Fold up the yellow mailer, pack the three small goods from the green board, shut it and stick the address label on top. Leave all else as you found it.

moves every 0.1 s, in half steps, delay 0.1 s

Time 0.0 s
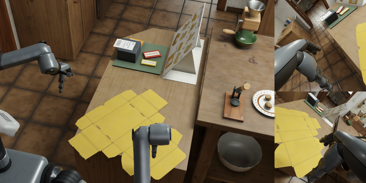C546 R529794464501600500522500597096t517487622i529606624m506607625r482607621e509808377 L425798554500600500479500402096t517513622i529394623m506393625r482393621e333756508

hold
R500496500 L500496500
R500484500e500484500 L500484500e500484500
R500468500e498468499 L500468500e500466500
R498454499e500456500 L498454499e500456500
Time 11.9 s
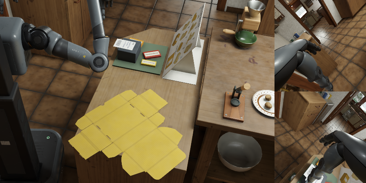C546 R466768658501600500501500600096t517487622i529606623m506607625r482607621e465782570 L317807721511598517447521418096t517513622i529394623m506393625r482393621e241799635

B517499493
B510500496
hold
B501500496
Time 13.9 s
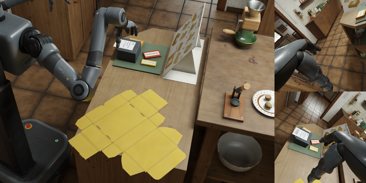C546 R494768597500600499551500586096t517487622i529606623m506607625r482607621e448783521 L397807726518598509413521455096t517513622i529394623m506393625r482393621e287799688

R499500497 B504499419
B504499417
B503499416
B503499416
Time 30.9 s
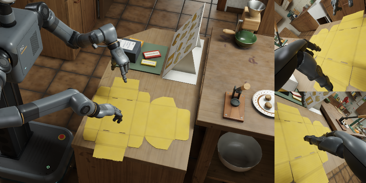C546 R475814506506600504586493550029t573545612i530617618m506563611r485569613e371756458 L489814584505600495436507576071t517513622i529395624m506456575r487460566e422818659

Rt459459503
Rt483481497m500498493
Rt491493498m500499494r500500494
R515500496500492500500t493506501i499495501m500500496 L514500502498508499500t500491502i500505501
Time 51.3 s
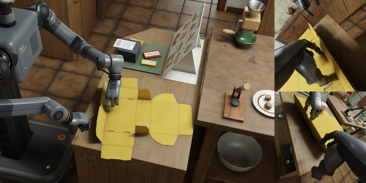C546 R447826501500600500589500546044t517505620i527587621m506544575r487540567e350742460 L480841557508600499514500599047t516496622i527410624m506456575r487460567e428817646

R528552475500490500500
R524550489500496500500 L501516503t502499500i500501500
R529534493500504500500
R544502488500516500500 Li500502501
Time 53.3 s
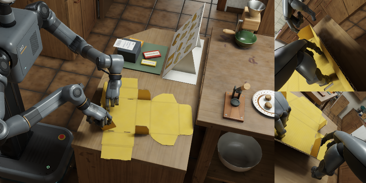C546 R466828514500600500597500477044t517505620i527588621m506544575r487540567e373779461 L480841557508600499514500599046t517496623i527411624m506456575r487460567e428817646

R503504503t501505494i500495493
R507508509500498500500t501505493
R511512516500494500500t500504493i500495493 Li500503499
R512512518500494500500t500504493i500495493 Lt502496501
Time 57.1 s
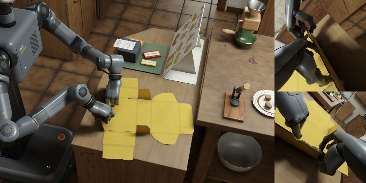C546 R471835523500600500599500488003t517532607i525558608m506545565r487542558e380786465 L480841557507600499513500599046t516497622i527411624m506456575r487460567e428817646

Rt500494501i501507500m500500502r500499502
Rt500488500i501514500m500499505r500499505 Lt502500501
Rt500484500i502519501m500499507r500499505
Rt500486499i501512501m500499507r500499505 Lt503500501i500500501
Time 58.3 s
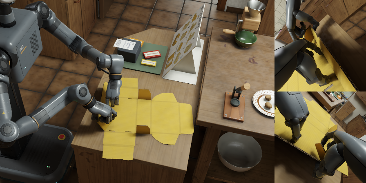C546 R471835523500600500599500488026t517517608i526574608m506544575r487540566e380786465 L480841557507600499514500599046t517496623i527412624m506456575r487460567e428817646

R503474499t500503499i500498500m500500497r500500497
R502460494t500496500i501506501m500500502r500500503 Lt503501500
R505456489500498500500t500495500i501506501m500500503
R509472473502484501500r500500504
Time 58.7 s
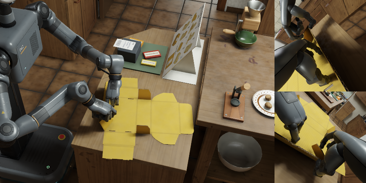C546 R471829523500600500599500488021t517520607i526571608m506543572r487540563e381784464 L480841557507600499514500599046t517496622i527411623m506456575r487460567e428817646

R516492457503470499500t500499500 Lt503501500
R519500450501464498500 Lt503501500
R519500451501464498500 Lt503500500
R521500452503464497500 Li500500501
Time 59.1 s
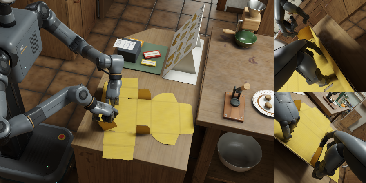C546 R473826515501600501600499506027t517516608i527576609m506544575r487540567e376777461 L480841557507600499514500599046t517496622i527411623m506456575r487460567e428817646

R521500452503464497500
R521500452501464498500 Lt504500501
R519500451501464498500
R519500451503464497500 Lt504499501
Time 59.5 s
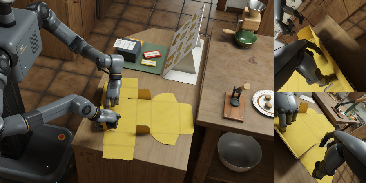C546 R477825505503600503594496533027t517516607i527576609m506544575r487540567e373770459 L480841557507600499514500599046t517496622i527411624m506456575r487460567e428817646

R521500452503466497500
R520500454501464498500 Lt504498500
R517504455501464498500
R517510455503464499500e531512509
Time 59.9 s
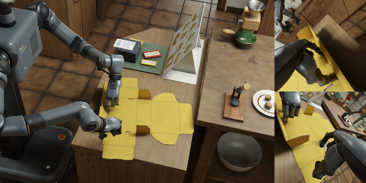C546 R481825495504600505582494556027t517516607i527576609m506544575r487540567e375768459 L480841557507600499514500599046t517496623i527411624m506456575r487460567e428817646

R514518456503462499500 Li500501500
R512526462502462496500 Lt504498501
R508536466502464496500
R506542472501464498500
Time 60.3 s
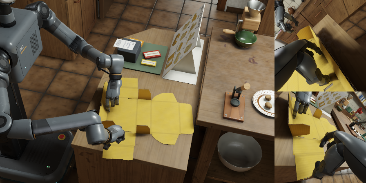C546 R484828485505600508564490576027t517516607i527576609m506544575r487540567e382772462 L480841557507600499514500599046t517495622i527410624m506456575r487460567e428817646

R504544476501464498500 Lt504497500i500501499
R503546477501464498500
R500544480501468498500
R500526489501480498500 Lt504497501
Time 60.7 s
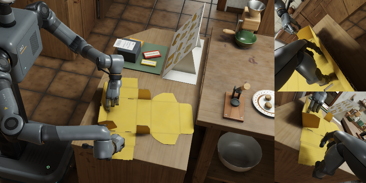C546 R484837480505599511541488591027t517516607i527576609m506544575r487540567e392778467 L480841557507600499514500599045t517495622i527411623m506456575r487460567e428817646

Lt504496501i500501501
hold
hold
R513502501499498502500
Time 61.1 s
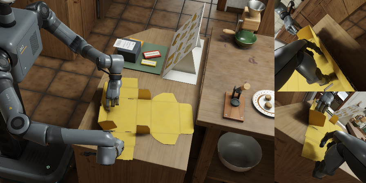C546 R484840478505599512532487594027t517516607i527576609m506544575r487540567e395780469 L480841557508600499514499599045t517495623i527411624m506456575r487460567e428816646

R518504503
R513518506
R507532505
R502532505 Lt503496500
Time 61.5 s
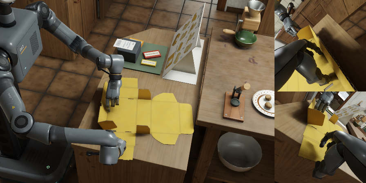C546 R486841479504599512532488594027t517516607i527576609m506544575r487540567e398780471 L480841557507600499514500599045t517495623i527411624m506456575r487460567e428816646

R502524505
R503512508
R502508510i500500501 Lt503496501
R502508510
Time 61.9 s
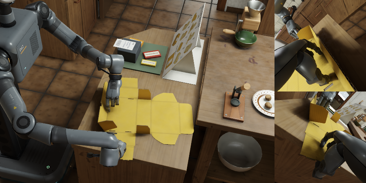C546 R486846480504599512532487594027t517516607i527575608m506544575r487540567e399782473 L480841557507600499514500599045t517495622i527411624m506456575r487460567e428817646

R502506510501498498500 Lt503495501
R501504507512498497500i500503502
R501500503525500493500t500501500i500504502
R502498501530500491500
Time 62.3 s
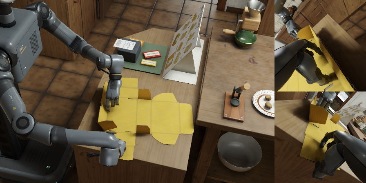C546 R487846481505599513531486594027t517515608i526574608m506544575r487540567e399783473 L480841557507600499514500599045t517496623i527412624m506456575r487460567e428817646

R500494500531500489500i500500499 Li500499500
R500492500527500492500t501502500i500499499
R502488501522500494500
R503482503514500497500
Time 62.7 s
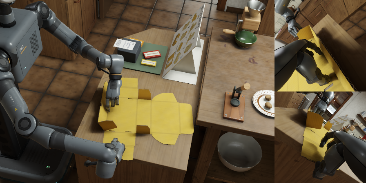C546 R486844481512593535529463588028t517516608i527577609m506544575r487540567e401786475 L480841557507600499514500599045t517495623i527412624m506456575r487460567e428817646

R501476507507500499500e496490489
R503470512507500499500
R504470517 Li500499500
R506478531492500503500
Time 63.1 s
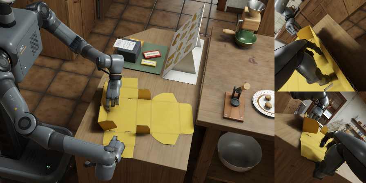C546 R486839482514590542529456585028t517516608i527576609m506544575r487540567e401784475 L480841557507600499514500599045t517496623i527412624m506456575r487460567e428816646

R506484546477500508500
R505482548482498506500 Li500498500
R504474545t503503500 Li500496500
R505458550502500501500 Lt500492500
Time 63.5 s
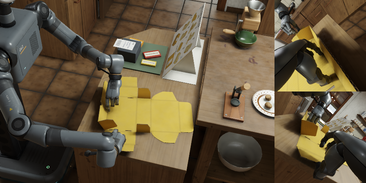C546 R487833487511594532529466589028t515515608i527576609m506544575r487540567e396782470 L480841558507600499514500599047t519498623i527414624m506456575r487460567e428817646

R505442559t504504500 Lt500491500i500495500
R506436568e487478486
R506440577 Lt499491501
R507454581 Li500496500
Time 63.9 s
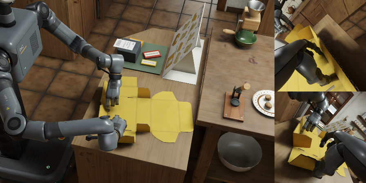C546 R488823497511594532529466589026t518517607i527576609m506544575r487540567e393778468 L480841558507600499513500599047t519497623i527412624m506456575r487460567e428817646

R506468583t501501500 L500518496
R507484586500502500500t500501500
R509498586e510502507 L502520496497502501500t499491500
R509514580t499500500e515506511
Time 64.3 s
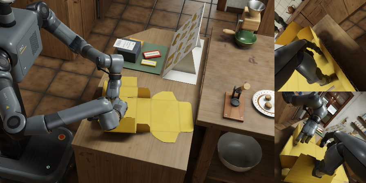C546 R488814515511594532529466589025t519518608i527576609m506544575r487540567e394777468 L480841558507600500513499599048t518497623i527410624m506456575r487460567e428817646

R507524564t499499500e515508511 Lt498490500
R505512513500500500500 L501518498
R502492464497500501500t499498500 Lt497490500i500498500
R500482439497500501500
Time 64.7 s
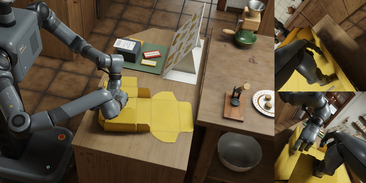C546 R489816531511594532530466589025t518519607i527576609m506544575r487540567e396778469 L480841558507600500513500599048t518497623i528410624m506456575r487460567e428817646

R499480436497500503500 Lt498490500i500499500
R499478441494500504500t500499500 Li500499500
R501476446492500503500t500499500
R502476449492500503500 Lt499490500
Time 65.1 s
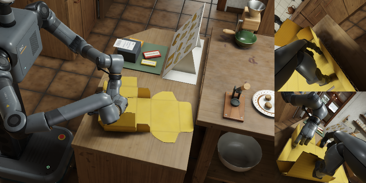C546 R488811517510595528530470590027t517517607i527576609m506544575r487540567e394774467 L480841558507600499513500599047t517496623i528410624m506456575r487460567e428817646

R501478452492500503500t500499501 Lt499490501
R502488470
R503498488t500501500
Lt499490500i500500501
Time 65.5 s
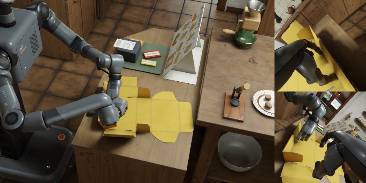C546 R488806508508597523531475592028t517516608i527576609m506544575r487540567e394771466 L480841558507600500513500599046t517496623i528410624m506456575r487460567e428817646

hold
hold
Lt500491500i500500499
R503504497 Lt500492500
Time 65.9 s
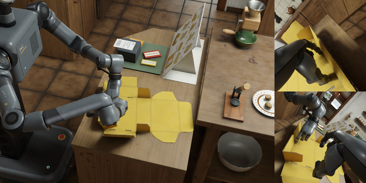C546 R488806508508597523531475592026t517517608i527576609m506544575r487540567e394771466 L480841558507600499514500599045t516495623i527410624m506456575r487460567e428817646

R505506498 L503520499i500501499
L503518499497500501500i500501500
Lt501492501
hold
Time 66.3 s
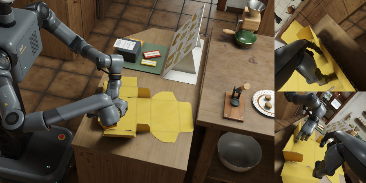C546 R488806508508597523531475592026t517517608i527576609m506544575r487540567e394771466 L480841558507600500513499599045t516495623i528410623m506456575r487460567e428817646

hold
R498506521494494499500t500494505i501505505 L506474502t501497498i500502500
R492510544489490500500t500489512i501511513e506488501 L508432508t501492500i499509500m500500499r500500499
R489508556487490499500t500485515i501514515e510488502 L509412508496488500500t501488500i499517499m500500497r500500497
R486504557487490499500t499483510i501516509 L504420511497474503500t501483499i498520497
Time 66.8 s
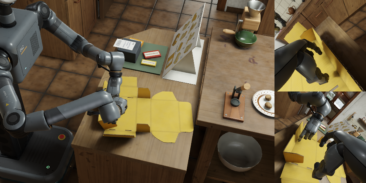C546 R488808512507598520527479594035t517511614i527583616m506544575r487540567e395770466 L481834558507600499513500599039t517490622i527414623m506456575r487460567e430815646

R484506556487488499500i501509503 L497428516498468504500t500507497i501493499m500500501r500500501
R488508554487488499500t500494501i500505501 L490442524498466504500t500507500i501493501m500500501r500500501
R488512554487490499500t500497500 L482466538499464502500t500501500i500500499m500500498r500499498
R488514554487490499500 L472486549499462502500t500507500i501495500m500500501r500500501
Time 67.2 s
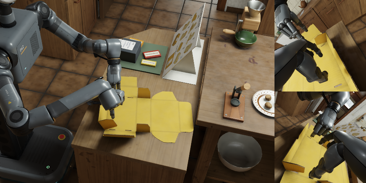C546 R485809524506599511519488597060t516495624i528598625m506544575r487540567e398770468 L480819562505600499491501600033t517487622i527419623m506456574r487460566e431814648

R488522549487488499500 L464500554500462504500t500501499i500499500m500501500r500500501
R491532542488488497500 L462510553500464504500t500496499i500503500m500500498r500500498
R494544530492492499500 L465514552501466503500t500491499i499509499m500500497r500500497e438528532
R497552518494496499500 L465516552501464503500m500500497r500500497
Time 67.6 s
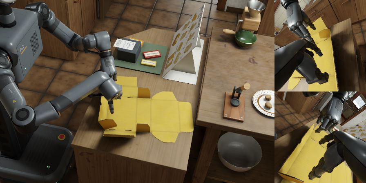C546 R482813533507600503511496599061t516493624i528599626m506544575r487540567e402771471 L474817571504600499466502594034t517489622i527419623m506456573r487460566e421820656

R499554508 L462514553499464502500t500496499m500500497r500500497
R499554502 L463514551499466502500m500500497
R498546499 L470512544501470503500m500500497r500500497
R500536500 L477510534501476503500m500500497r500499497
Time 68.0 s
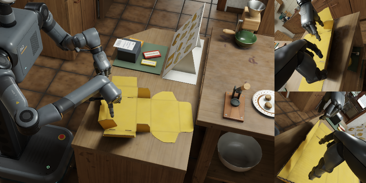C546 R482824537507600499509500600061t516493624i528599626m506544575r487540567e402775472 L466820583503600499442502582022t517480621i526427622m506456569r487459561e406824663

R500532500 L481508529499480502500m500500497e434532461
R500536500500498500500e501508503 L480510531499480502500m500500497r500499498e393554378
R500546500 L478510532501478503500i500501499m500499498r500499499e374542326
R501546498 L480508526504482502500t500499500r500499499e404514354
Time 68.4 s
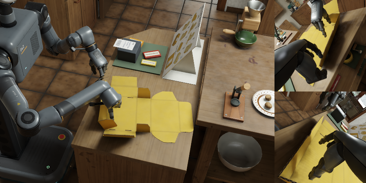C546 R482834537507600499508500600061t516493624i528599626m506544575r487540567e402778473 L460823591501600498427502568021t517479620i526427622m506456565r487458558e390831653

R500540500 L490506513504492502500i500501500e456498429
R501530503 Lt501500500i500499500e493498482
R501524503 Lt500501500
R498526499i500500499 Li500499500
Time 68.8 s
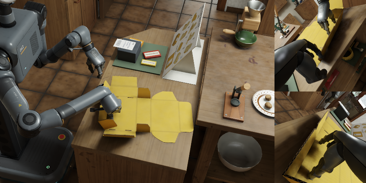C546 R482841537507600500508499600061t516493624i528599626m506544575r487540567e403781475 L457824595500600499422501562021t518479620i526428621m506455564r486457557e377833634

Rt500501500i500501500
Rt501506501i500495501m500500499r500500499 Lt500501500
Rt501510502i500490502m500500497r500500497 Li500499500
R499524502t501511502 Le494498482
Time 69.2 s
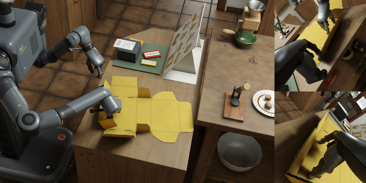C546 R482841537508600502508497600062t516493623i528599626m506544575r487540566e402782475 L457823595500600500422501563022t518480620i526427621m506455564r486457557e377833634

Rt501509502m500500497r500500497
Ri500494501m500500497r500500497 Le507502509
Rt501506501m500500497r500500497
Rt501505501i500495501m500500497r500500497
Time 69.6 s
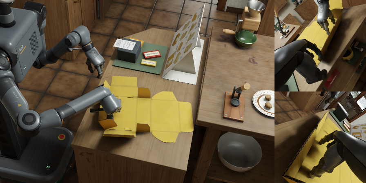C546 R482841537508600502508497600058t516496624i528597626m506544571r487540562e403782475 L457823595500600500422501562023t518480620i526426621m506455564r486457557e377833633

Rm500500497r500500497
Rt501504501i500496501m500500497r500501498
hold
R499526497m500501499r500502500 L509502499t500501500
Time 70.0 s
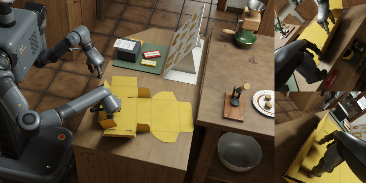C546 R482841537508600502508498600058t516496624i528597626m506544567r487540559e403782475 L457823595500600500422501563023t518480620i526426621m506455564r486457557e378833634

Rt501505501i500495501m500501499r500501500
Rt501507501i500493501m500501499r500501499
Rm500500498
Rr500501498
Rt501506501i500494501 L504508500
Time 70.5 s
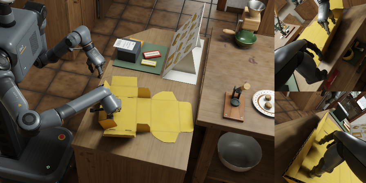C546 R482841537508600502508498600058t516496624i528597626m506545565r487542558e403782475 L458823595500600499422501562024t517481620i526426621m506455564r486457557e378833634

Rt501505501i500495501 L505540504500502500500e481500549
Rt501504501i500496501m500500501r500500501 L506576511500504500500e471496594
Rt501503501r500499502 L511580509e478492591
Ri500497501m500500502 L520560504e498492565
